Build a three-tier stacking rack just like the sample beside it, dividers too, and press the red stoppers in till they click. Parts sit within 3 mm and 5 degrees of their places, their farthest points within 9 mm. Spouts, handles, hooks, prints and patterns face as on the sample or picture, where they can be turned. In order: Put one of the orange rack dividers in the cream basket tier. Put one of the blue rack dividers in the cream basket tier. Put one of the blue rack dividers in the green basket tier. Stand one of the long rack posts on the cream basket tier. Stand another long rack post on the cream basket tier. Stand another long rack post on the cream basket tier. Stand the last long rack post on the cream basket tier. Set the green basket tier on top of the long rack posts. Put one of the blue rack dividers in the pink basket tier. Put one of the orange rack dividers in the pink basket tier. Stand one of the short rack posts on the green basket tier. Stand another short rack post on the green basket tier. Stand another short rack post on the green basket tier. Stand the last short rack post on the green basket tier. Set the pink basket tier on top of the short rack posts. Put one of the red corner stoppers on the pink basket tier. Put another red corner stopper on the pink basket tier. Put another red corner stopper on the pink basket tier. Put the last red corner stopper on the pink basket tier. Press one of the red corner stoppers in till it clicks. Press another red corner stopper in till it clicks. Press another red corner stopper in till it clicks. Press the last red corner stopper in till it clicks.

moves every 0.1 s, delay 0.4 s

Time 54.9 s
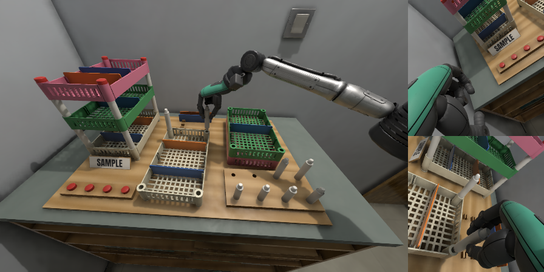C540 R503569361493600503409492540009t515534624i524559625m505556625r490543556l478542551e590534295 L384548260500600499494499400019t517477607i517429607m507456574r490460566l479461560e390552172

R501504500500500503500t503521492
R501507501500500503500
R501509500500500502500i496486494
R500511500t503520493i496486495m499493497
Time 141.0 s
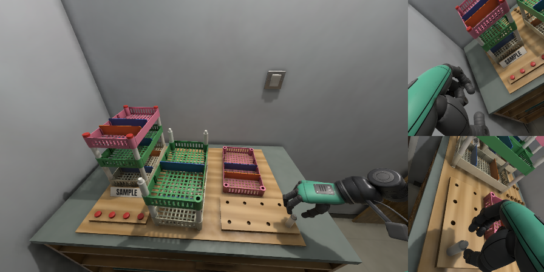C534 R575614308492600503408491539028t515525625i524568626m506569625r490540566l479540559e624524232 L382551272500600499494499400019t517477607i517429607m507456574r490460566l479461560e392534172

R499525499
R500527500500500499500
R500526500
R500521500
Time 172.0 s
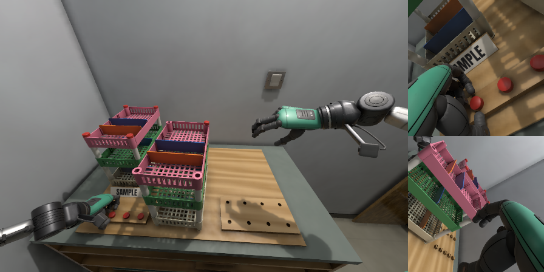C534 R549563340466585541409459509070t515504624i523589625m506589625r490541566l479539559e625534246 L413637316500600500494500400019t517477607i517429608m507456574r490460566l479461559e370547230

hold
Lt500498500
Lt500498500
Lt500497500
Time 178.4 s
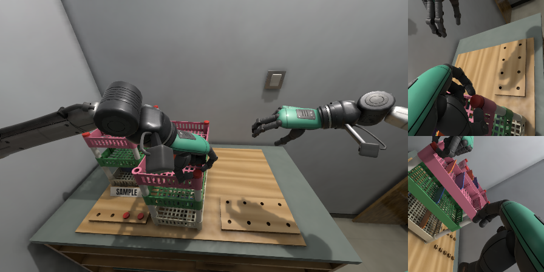C534 R549562340466585541409459509070t515504624i523589625m506589625r490541566l479539559e625534246 L494569307500600501414500448013t518472606i518433607m507456564r490457556l478458551e392540278

L488485501l501501504
L471488504r499499503
L453496506r500500502l500500502
L442501507e466503454
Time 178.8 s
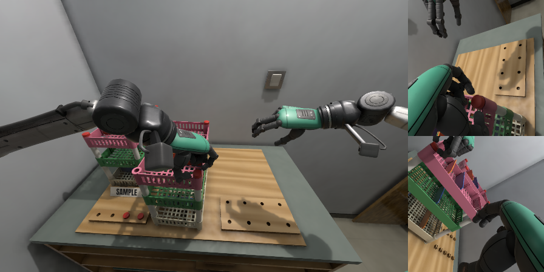C534 R549562340466585541409459509070t515504624i523589625m506589625r490541566l479539559e625534246 L493566307500600501414500448018t517476606i517430607m507456573r490459562l479461557e391539278

L439502507r500501501
L440501507r500501501
L442501507499500500500
L442501508
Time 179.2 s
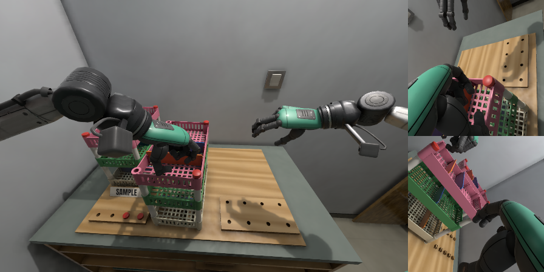C534 R549563340466585541409459509070t515504624i523589625m506589625r490541566l479539559e625534246 L477564309500600501414501448018t517476606i517430607m507456574r490459565l479461559e381540265

L442502508
L442505507
L444511507
L453525506
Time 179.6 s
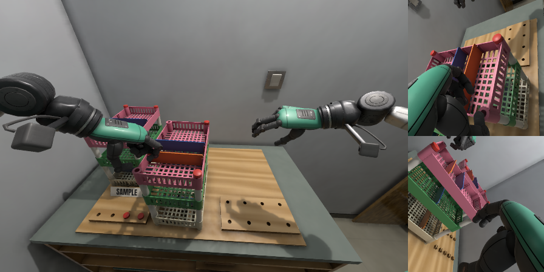C534 R549562340466585541409459509070t515504624i523589625m506589625r490541566l479539559e625534246 L453565312501600501415501448018t517476606i517430607m507456574r490460566l479461560e372540247

L465540505
L481551502
L492556501500500501500
L499558500
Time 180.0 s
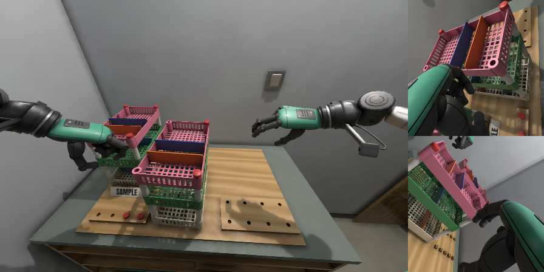C534 R549562340466585541409459509070t515504624i523589625m506589625r490541566l479539559e625534246 L432570316501600500415501448018t517476606i517430607m507456574r490460566l479461560e370540234

L500559500
L501559500
L500559500500500500500
L500558500
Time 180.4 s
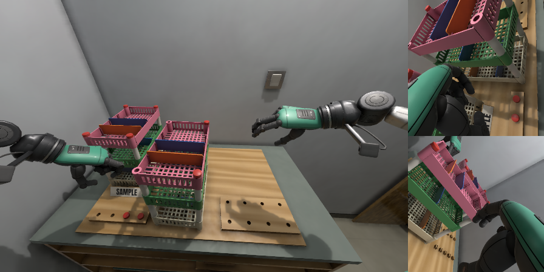C534 R549562340466585541409459509070t515504624i523589625m506589625r490541566l479539559e625534246 L426592316501600500415501448018t517476606i517430607m507456574r490460566l479461560e369541230

L500556500e503512513
L501546500
L500532500
L500517499
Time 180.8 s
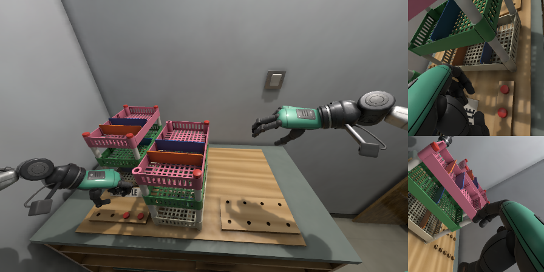C534 R549562340466585541409459509070t515504624i523589625m506589625r490541566l479539559e625534246 L427616316501600499415501448018t517476606i517430607m507456574r490460566l479461560e370546233

L500506500
hold
hold
hold
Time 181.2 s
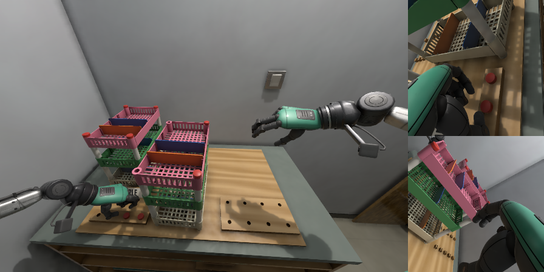C534 R549563340466585541409459509070t515504624i523589625m506589625r490541566l479539559e625534246 L427631316501600500415501448018t517476606i517430607m507456574r490460566l479461560e371550236

hold
L500506499
L500512499499500501500
L500516499
L500514500
L500509500
hold
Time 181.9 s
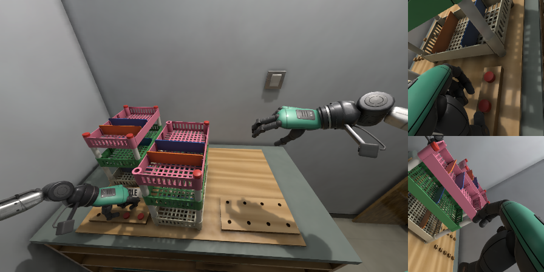C534 R549563340466585541409459509070t515504624i523589625m506589625r490541566l479539559e625534246 L427633316501600499415500448018t517476606i517430607m507456574r490460566l479461560e371551237

hold
Lt500497500i500502501
Lt500495500i500504501
Li500504500
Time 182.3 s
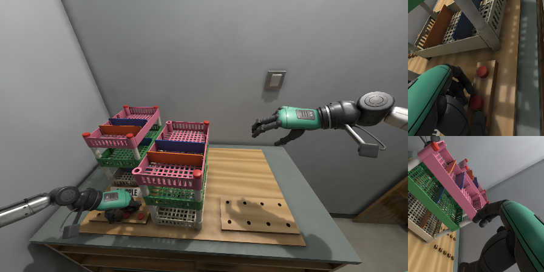C534 R549563340466585541409459509070t515504624i523589625m506589625r490541566l479539559e625534246 L427637316500600499415500448018t517476606i517430607m507456574r490460566l479461560e372553238

Li501505500
Li501505500
Lt501499500i501505500
Lt500498500i500505500
Lt500500499i500501499
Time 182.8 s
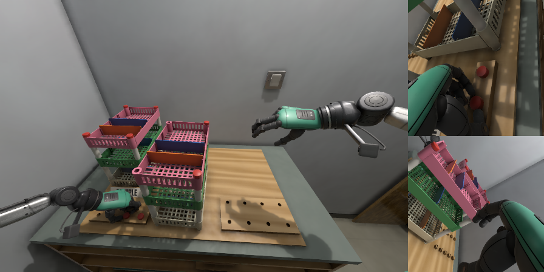C534 R549563340466585541409459509070t515504624i523589625m506589625r490541566l479539559e625534246 L427637316500600499415500448011t517472606i517434608m507456574r490460566l479461560e372553238

Lt500497498i500503498m500500498r500500499l500500498
Lt500494497i501505497m500500497r500500497l501500497
L500499500t501494498i501506497m500500497
L500496500t501493498i502508497m500500497r500500497l501499497
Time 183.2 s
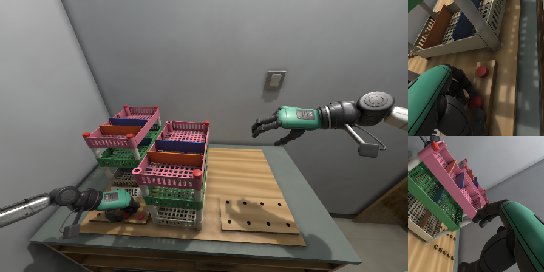C534 R549563340466585541409459509070t515504624i523589625m506589625r490541566l479539559e625534246 L427637316500600499415500448009t517471607i518438608m507456574r490460566l479461560e372553238

L500494500m500500497r500500497
L500492500501500499500m500500497l500500498
L500491500m500500497r500500497l500500498
L501486499
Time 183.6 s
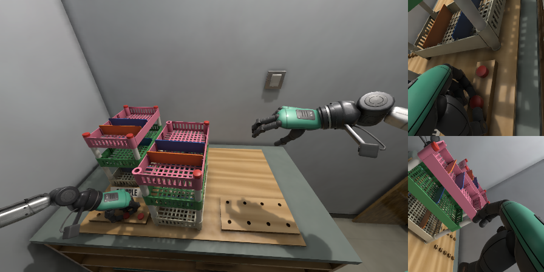C534 R549563340466585541409459509070t515504624i523589625m506589625r490541566l479539559e625534246 L427637316500600499415500448008t518470606i518438607m507456571r490460563l479461557e372552238

L503478499m500500497r500499497l500499498
L506465499
L509455499m500500497l500499498
L511449499m500499498r499499499
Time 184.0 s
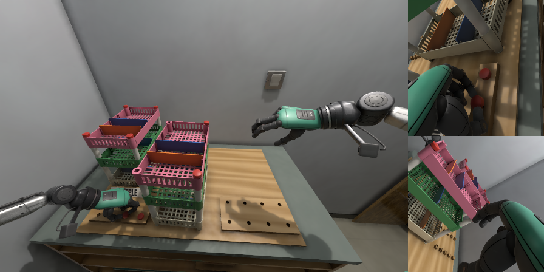C534 R549563340466585541409459509070t515504624i523589625m506589625r490541566l479539559e625534246 L427633316501600500415501448007t518469606i519438608m507456567r490460559l479460554e371551237

L512447499
L511447498499500500500
L512447498r500499499l500499499
L513447498
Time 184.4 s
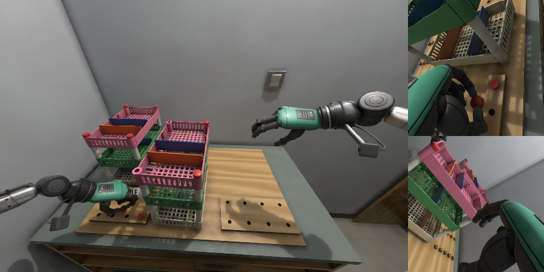C534 R549563340466585541409459509070t515504624i523589625m506589625r490541566l479539559e625534246 L429619315501600500415501448007t518469606i519438608m507456564r490459557l479459552e370546233

L515448499
L516448498
L518449498
L520450497e503493519
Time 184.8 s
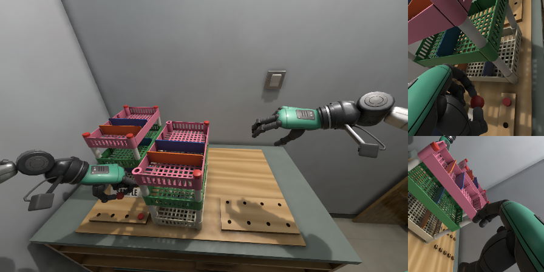C534 R549563340466585541409459509070t515504624i523589625m506589625r490541566l479539559e625534246 L434597315500600500415500448008t518469606i519438608m507455563r490458556l478458551e370543233

L523452497e504492522
L529460496
L534473495
L529492496
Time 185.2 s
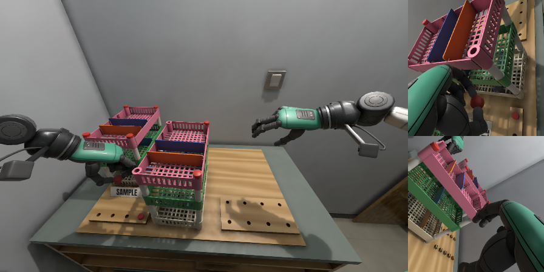C534 R549563340466585541409459509070t515504624i523589625m506589625r490541566l479539559e625534246 L441576314500600500414500448008t518469606i519438608m507455563r490458556l478458550e370541238

L520505497
L509508498
L503504499
hold
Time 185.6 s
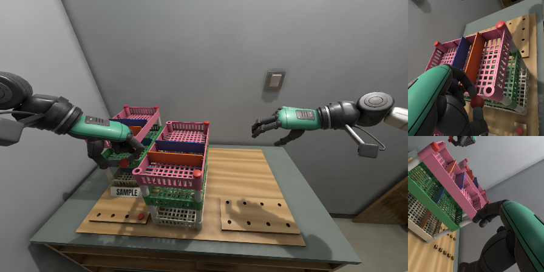C534 R549563340466585541409459509070t515504624i523589625m506589625r490541566l479539559e625534246 L452563312500600499414500448008t518469606i519438608m507455563r490458556l478458550e373540248

hold
hold
L500502500500500498500
L499504500500500495500
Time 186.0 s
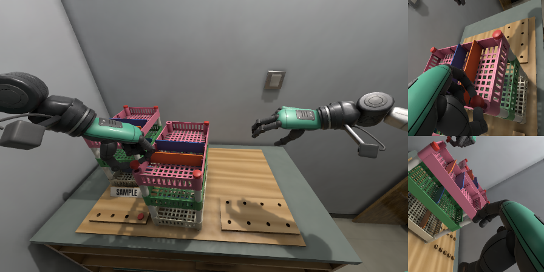C534 R549563340466585541409459509070t515504624i523589625m506589625r490541566l479539559e625534246 L456565311500600499414500448008t518469606i519438608m507455563r490458556l478458550e373540249

L498505500501500495500
L498506500501500496500
L500508500
L500509500
hold
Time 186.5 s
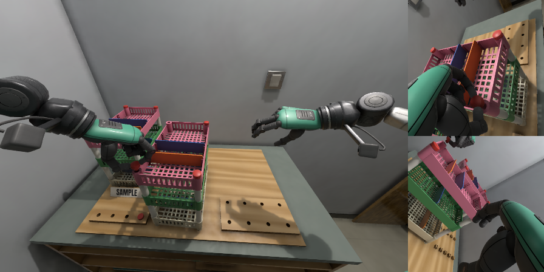C534 R549563340466585541409459509070t515504624i523589625m506589625r490541566l479539559e625534246 L456566312505600500415504448008t518469606i519438608m507455563r490458556l478458550e372541246

L500502500
hold
hold
Lt500497499i500505498
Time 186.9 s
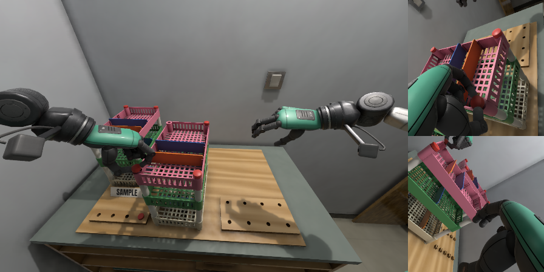C534 R549563340466585541409459509070t515504624i523589625m506589625r490541566l479539559e625534246 L456569312507600500415506448008t518469606i519438608m507455563r490458556l478458550e372542245

Lt501500500i500501500
Lt500501500i500499500
Lt500502500i500498500
Lt499503500i500498500
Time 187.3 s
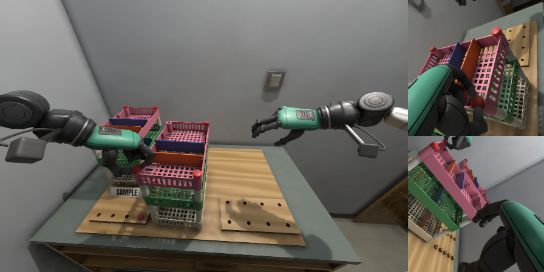C534 R549563340466585541409459509070t515504624i523589625m506589625r490541566l479539559e625534246 L456569312507600500415506448008t518469606i519438608m507455563r490458556l478458550e372542245

Lt499503500i500497499
Lt500503500i500497500m500500501
Lt500501500i499497500m500501505r500502503l500501501
L500498500t500503500i499496500m500500506r500502506l501502505
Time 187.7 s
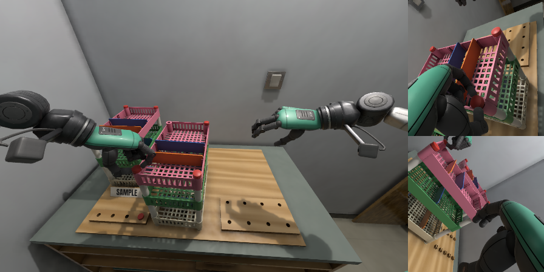C534 R549563340466585541409459509070t515504624i523589625m506589625r490541566l479539559e625534246 L456569312507600500415506448011t518471606i518436608m507455563r490458556l478458550e372542245

L500497500m500500506l501503505
L500491500m499500506l501501506
L499483500i499499500r500500502
L488481502500497501500m500501503r500500502l500500503
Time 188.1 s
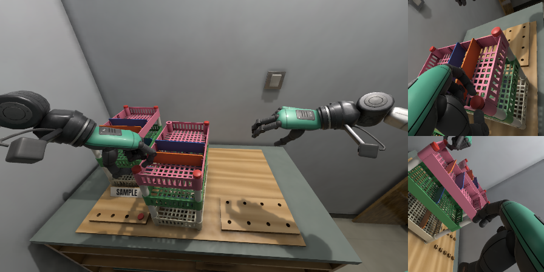C534 R549563340466585541409459509070t515504624i523589625m506589625r490541566l479539559e625534246 L456569312507600500415506448015t517474606i518432608m507456566r490459558l478459551e372542245

L470486506499493502500r500500502
L461502508499490502500m500500501r500500502
L464523508499490502500t499500500r500500502l500500501
L476541505500492502500
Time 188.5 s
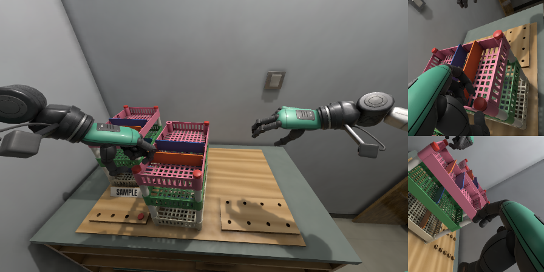C534 R549563340466585541409459509070t515504624i523589625m506589625r490541566l479539559e625534246 L456565312507600500415506448019t517476606i517429608m506456573r490460563l479461558e372541245

L488550503500494502500r500500501
L497553501500495502500
L500554500500496502500
L501554499500497501500
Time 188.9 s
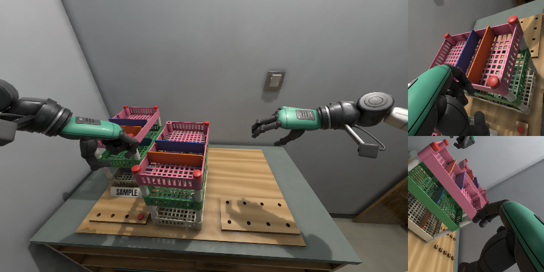C534 R549563340466585541409459509070t515504624i523589625m506589625r490541566l479539559e625534246 L442569315504600499422503437019t517476606i517429608m506456574r490460565l478461559e370540236

L500554499500496501500
L500554500500496501500
L500554500500497501500
L500554500500497501500e502511508
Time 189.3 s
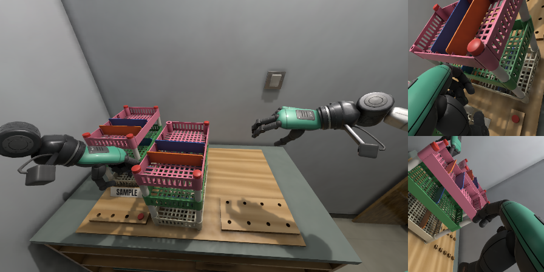C534 R549563340466585541409459509070t515504624i523589625m506589625r490541566l479539559e625534246 L440590315502600499426501433019t517476606i517429608m506456574r490460566l478461560e370543233

L500553500e502511509
L500545500
L500535499501499500500
L499522500
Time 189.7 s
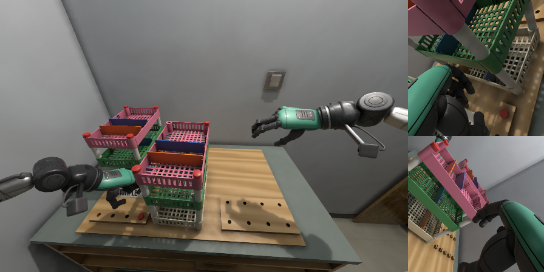C534 R549563340466585541409459509070t515504624i523589625m506589625r490541566l479539559e625534246 L440612315501600498429499429019t517476606i517429608m506456574r490460566l478461560e371548236

L500510500
hold
hold
hold
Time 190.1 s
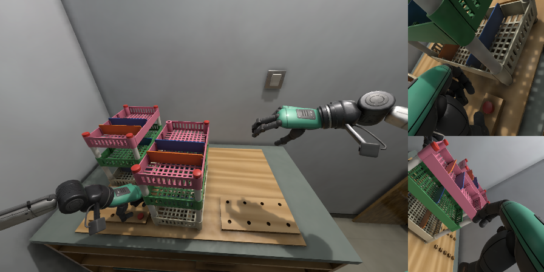C534 R549562340466585541409459509070t515504624i523589625m506589625r490541566l479539559e625534246 L440629315501600499431500428019t517476606i517429608m506456574r490460566l478461560e372552238

L499506500
L499512500
L499516499
L500514500
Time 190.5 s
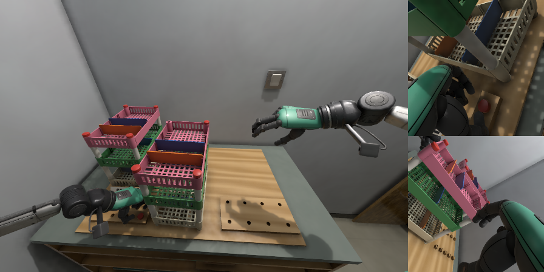C534 R549562340466585541409459509070t515504624i523589625m506589625r490541566l479539559e625534246 L440630315501600499431500428019t517476606i517429608m506456574r490460566l478461560e372552238

L500509500
hold
hold
Lt501497500i501503500
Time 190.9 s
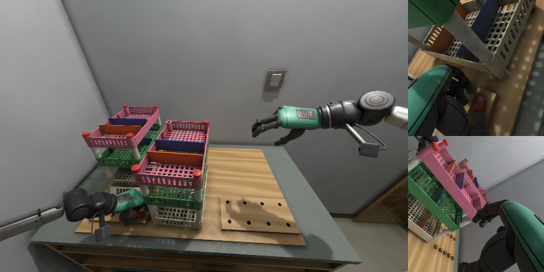C534 R549562340466585541409459509070t515504624i523589625m506589625r490541566l479539559e625534246 L440636315501600499431500428019t517476606i517429608m506456574r490460566l478461560e372554240

Lt501495500i501505500
L500500500i501505500
Li500505500
Li500505500
Lt500499500i500505500
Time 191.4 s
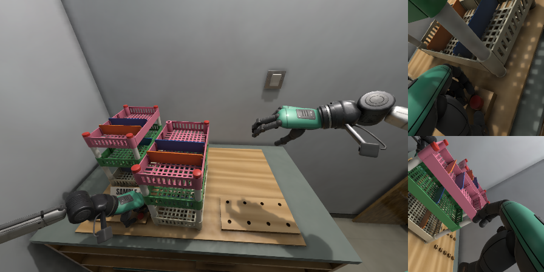C534 R549562340466585541409459509070t515504624i523589625m506589625r490541566l479539559e625534246 L440636315501600499431500428015t517474607i518432608m506456574r490460566l478461560e372554240

Lt500498500i501505500
Lt500500499i500501499
Lt500497498i500503498m500500498r500500498l501500498
Lt501494497i501506496m500500497r500500497
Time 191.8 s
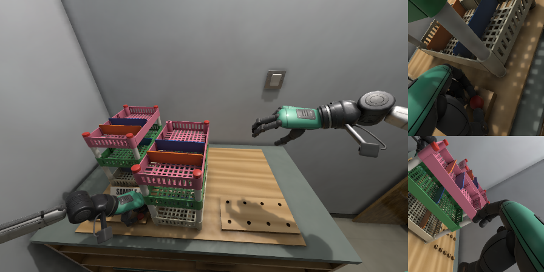C534 R549562340466585541409459509070t515504624i523589625m506589625r490541566l479539559e625534246 L440636315501600499431500428010t517471607i518437608m506456574r490460566l478461560e372554240

Li501507497m500500497l501500497
L500497500t501493498i502508497m500500497r500500497
L500494500m500500497r500500497l501500497
L500492500t500493497i501509496m500500497
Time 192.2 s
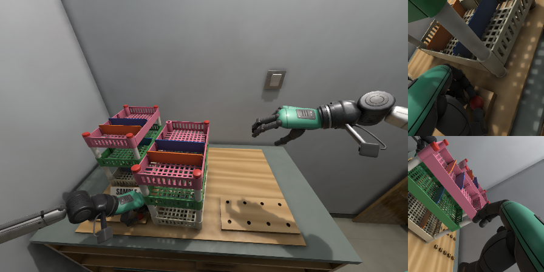C534 R549562340466585541409459509070t515504624i523589625m506589625r490541566l479539559e625534246 L440637315501600499431500428008t518470606i518438607m506456572r490460564l479461558e372554240

L500490500m500500497r500500497l500500498
L500484500m500500497l500500498
L500476500
L500463500t500496498i501507497m500500497r500499498l500499498
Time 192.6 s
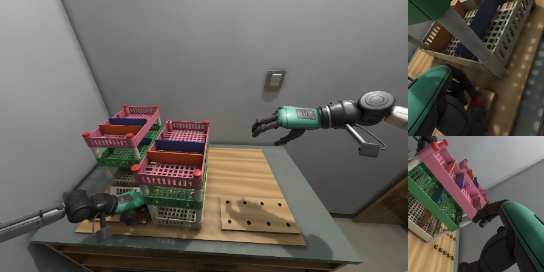C534 R549562340466585541409459509070t515504624i523589625m506589625r490541566l479539559e625534246 L440634315500600499431500428007t518470606i518438608m506456568r490460560l479461555e372553239

L500451500t500498499i501505498m500499498
L500444500l500499499
L500443500t500497498i501506497r499498499l500499499
L500443500t500496498i501507497m500500499
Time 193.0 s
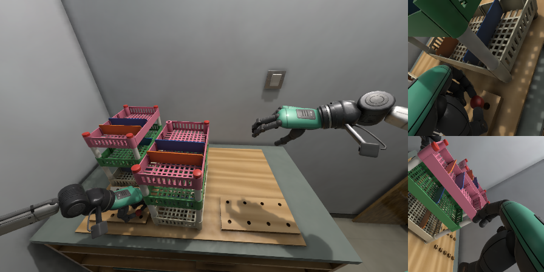C534 R549562340466585541409459509070t515504624i523589625m506589625r490541566l479539559e625534246 L440625315500600500431500427007t518470607i518438608m506456565r490460558l479460553e371550237

L500443500t500495497l500499499
L501443500t500494497i501508496r500499499
L500443500i502509496
L500443501
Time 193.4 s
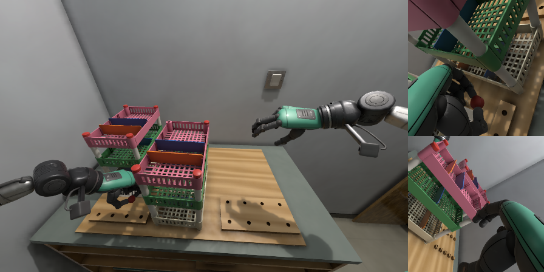C534 R549562340466585541409459509070t515504624i523589625m506589625r490541566l479539559e625534246 L440600315500600500431500428008t518470607i518438608m506455563r490458557l478459551e370544233

L501444503m500499500
L505448512e504493526
L509454523
L513468537t500496498i500507497
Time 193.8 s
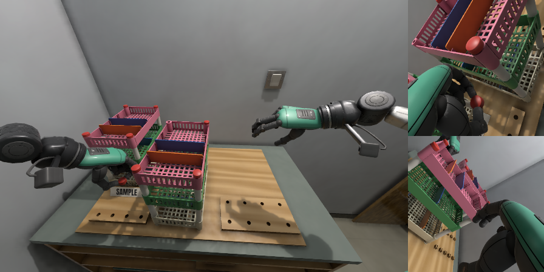C534 R549562340466585541409459509070t515504624i523589625m506589625r490541566l479539559e625534246 L440579315500600500431500428008t518469607i518438608m506456563r490457556l478458551e370541234

L517484547t500497498i500506497
L519495553t500498498i501505497
L520499554t500497498i501506497e526500550
L520502553t500496498i501507497e528498545
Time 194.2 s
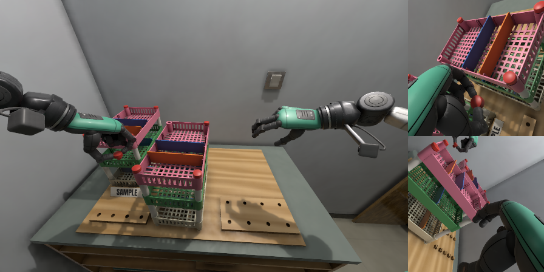C534 R549563340466585541409459509070t515504624i523589625m506589625r490541566l479539559e625534247 L444561326500600499431499428008t518470607i518438608m506455563r490457556l478458551e373540248

L519502553501500500500t500495498e530498541
L519501553i501508496e534496540
L519502554t501494497i502509495
L519502554
